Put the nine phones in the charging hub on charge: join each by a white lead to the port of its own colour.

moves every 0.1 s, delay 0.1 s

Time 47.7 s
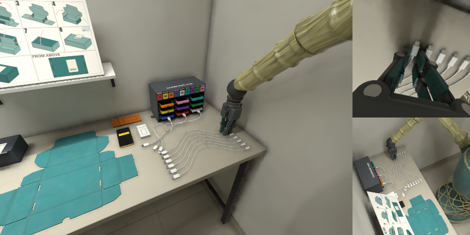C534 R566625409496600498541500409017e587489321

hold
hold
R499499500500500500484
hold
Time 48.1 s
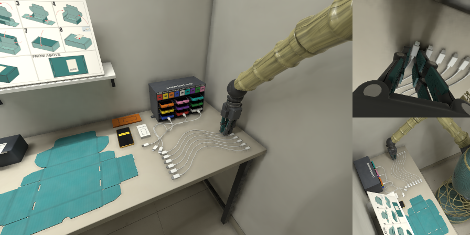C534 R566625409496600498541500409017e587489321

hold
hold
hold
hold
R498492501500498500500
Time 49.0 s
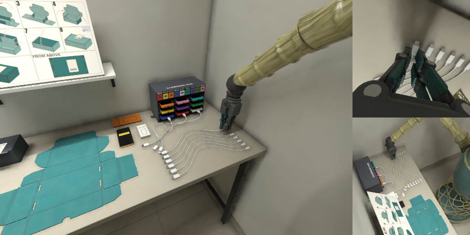C534 R564617412496600497554500416011e588487320

R485479515501466500500e512508503
R484482516501465500500e512511506
R483484516501464500500e509512508
R482487518501463500500e506514511
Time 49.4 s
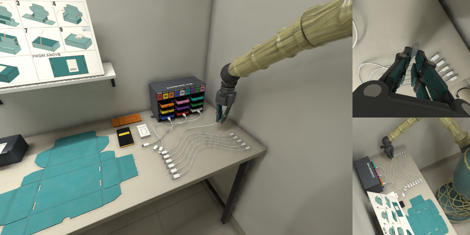C534 R558608418498600497588500453011e593491322

R481491518501464500500e502516514
R480496520501464500500e500518516
R480500522501465500500e498521518
R482502523501469500500
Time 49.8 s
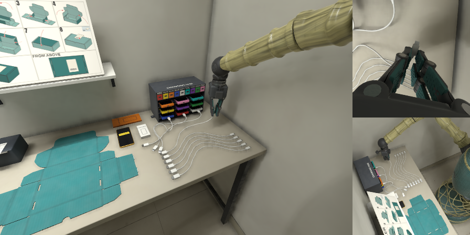C534 R548605428501600497599500514011e593500329

R484503522501474501500
R487504521501483501500
R489505520500492500500
R490505519500497500500
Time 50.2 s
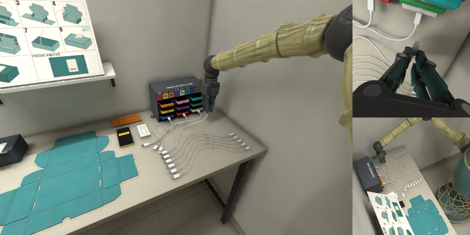C534 R543606436501600498592500540011e588508336

R492504517
R496502509501500500500
R499500503
hold
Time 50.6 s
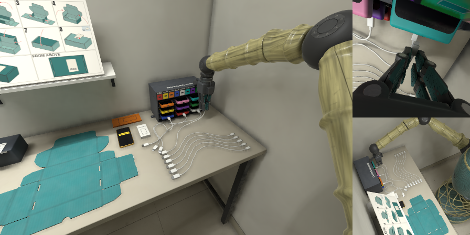C534 R540608442501600498591500541011e585511339

hold
R496500501
R493499503
R493499504
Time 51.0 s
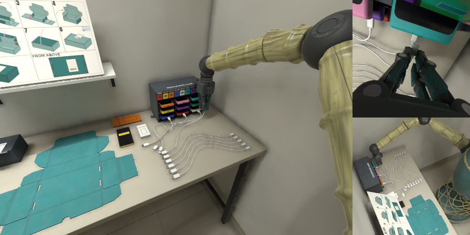C534 R539608443501600498591500541011e584511340

R496500504
hold
R499500501
hold
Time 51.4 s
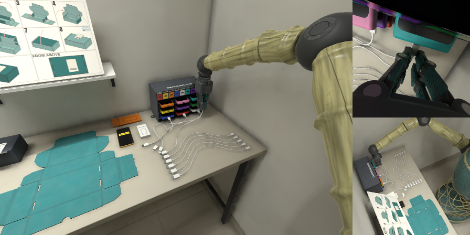C534 R538608444501600498591500541011e583512340

hold
hold
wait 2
R499499502
R498499504
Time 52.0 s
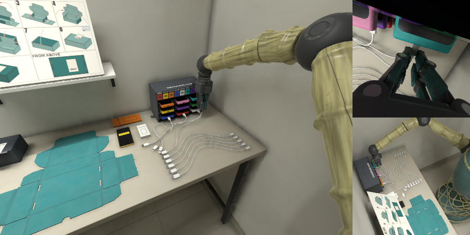C534 R538608444501600498591500541011e582512341

R497500505
R497500506
R497500507
R496500508e499506504
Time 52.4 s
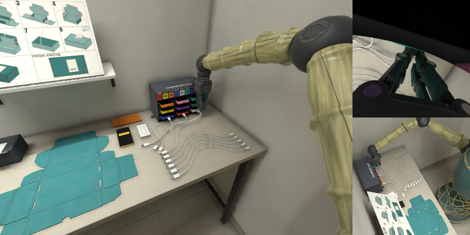C534 R537608446501600497591500541011e580514342

hold
hold
hold
R498500503
